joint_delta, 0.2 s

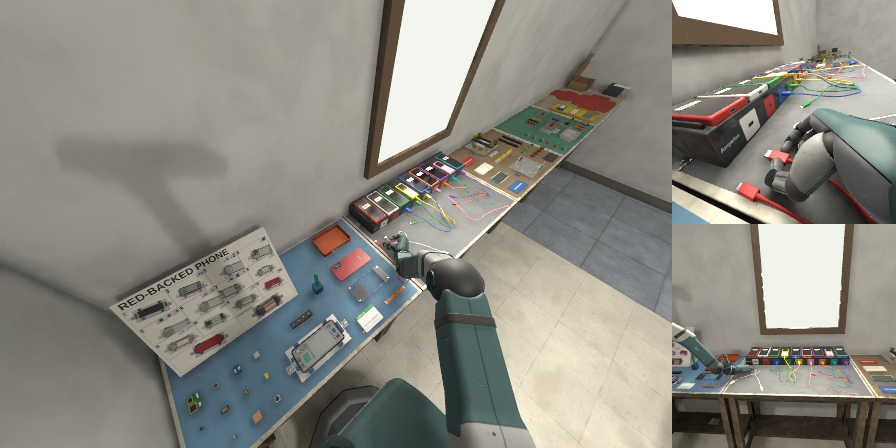R joints -46 75 77 -33 63, 541 558 -2, 0 78 -63, 100 2 3, 5, tips 21 30 108, 19 56 108, 6 45 66. Torso joints 698. Base. Head 52 50. Camera -16 231 826, 40 51 -76, 79 -62 0

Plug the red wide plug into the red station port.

R498514487509510495t499520485i506478483m501500497 T499 B500500500
